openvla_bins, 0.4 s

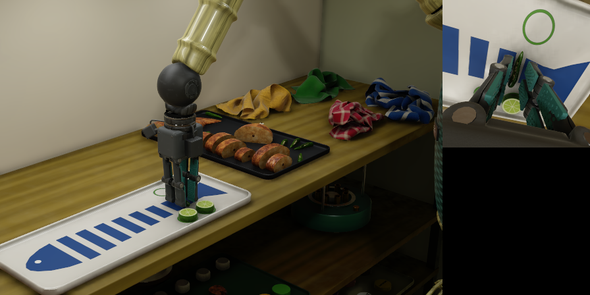R -82 94 1494, 0 93 36, 69 -26 68, 21. Base. Camera 656, 0 -93 -36

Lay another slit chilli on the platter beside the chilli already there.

142 98 139 128 100 117 49 128 128 128
